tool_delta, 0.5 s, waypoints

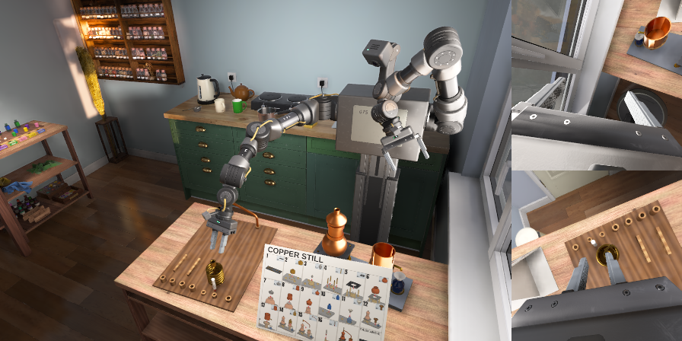R -213 897 957, -27 87 -41, -83 0 55, 33. L 526 642 1088, 39 80 -45, -78 55 29, 110. Base. Camera 1079, -4 51 86, 100 7 0

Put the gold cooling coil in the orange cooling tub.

R495522533497502504500 L500500500500500500500 B500500500
